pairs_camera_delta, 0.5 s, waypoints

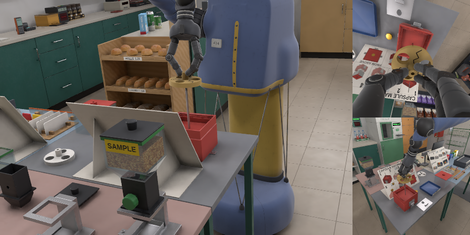R 29 -166 1359, -1 100 2, 96 2 -28, 11, tips 0 -17 176, 15 16 178, -15 17 178. Base. Camera 654, -9 -93 -36

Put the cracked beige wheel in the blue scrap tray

position x=-66 y=-16 z=+42 rotation rx=+0.7 ry=+3.6 rz=+1.3 grip=-11 thumb thumb_x=+0 thumb_y=+11 thumb_z=-4 index index_x=+0 index_y=-8 index_z=-3 middle middle_x=+0 middle_y=-9 middle_z=-4 | base forward=+0 left=+0 turn_left=+0.0
